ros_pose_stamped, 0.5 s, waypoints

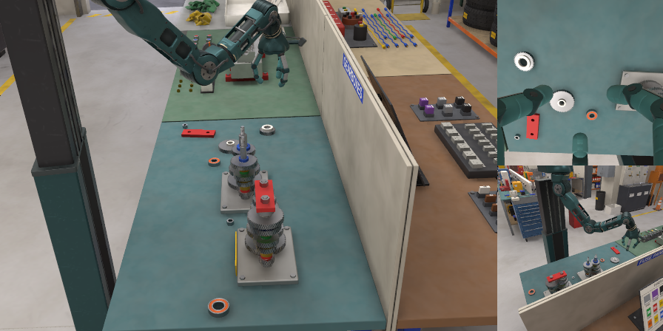R 521 292 279, -2 0 -100, -58 -82 1, 66, tips 0 -42 152, 36 21 152, -36 21 152. Base. Camera 201 -1336 914, 12 86 -50, 99 -16 -4
pose: {position: {x: 0.5206, y: 0.2920, z: 0.2792}, orientation: {x: 0.953, y: -0.303, z: -0.009, w: 0.004}}
gripper: {position: 0.0661}
thumb: {thumb_x: 0.0000, thumb_y: -0.0416, thumb_z: 0.1520}
index: {index_x: 0.0356, index_y: 0.0205, index_z: 0.1520}
middle: {middle_x: -0.0358, middle_y: 0.0207, middle_z: 0.1520}
base: {forward: 0.0000, left: 0.0000, turn_left: 0.000}

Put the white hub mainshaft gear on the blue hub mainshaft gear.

pose: {position: {x: 0.5298, y: 0.4635, z: 0.3378}, orientation: {x: 0.968, y: -0.249, z: -0.003, w: 0.000}}
gripper: {position: 0.0667}
thumb: {thumb_x: 0.0000, thumb_y: -0.0419, thumb_z: 0.1521}
index: {index_x: 0.0358, index_y: 0.0208, index_z: 0.1520}
middle: {middle_x: -0.0361, middle_y: 0.0210, middle_z: 0.1521}
base: {forward: 0.0001, left: 0.0000, turn_left: 0.000}
